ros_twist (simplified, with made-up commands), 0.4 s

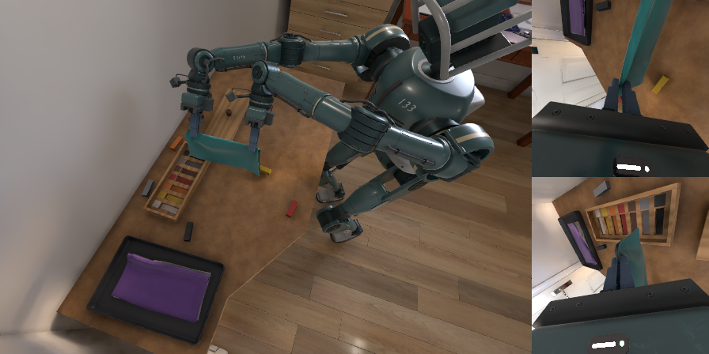R 707 -78 176, 29 53 -80, -39 -69 -61, 3. L 543 17 183, 29 55 -79, -38 -69 -62, 8. Base. Camera 638 451 808, -15 -46 -88, -97 24 5

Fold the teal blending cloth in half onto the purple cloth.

right_twist: {linear: {x: 0.000, y: 0.000, z: 0.000}, angular: {x: 0.00, y: 0.00, z: 0.00}}
right_gripper: {position: 0.004}
left_twist: {linear: {x: 0.000, y: 0.000, z: 0.000}, angular: {x: 0.00, y: 0.00, z: 0.00}}
left_gripper: {position: 0.005}
cmd_vel: {linear: {x: 0.120, y: 0.177}, angular: {z: 0.000}}
